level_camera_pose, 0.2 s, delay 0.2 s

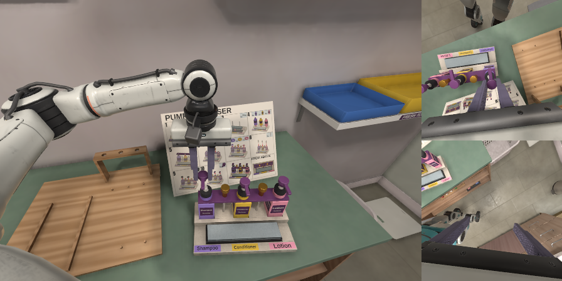R 469 204 -62, 0 100 0, 90 0 -44, 128. L -22 376 332, -1 100 1, -100 -1 -4, 26. Base. Head 26 38. Camera 591, 0 62 79, 100 0 0
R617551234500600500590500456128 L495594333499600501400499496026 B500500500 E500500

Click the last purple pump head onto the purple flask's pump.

L496596332500600500400500497012
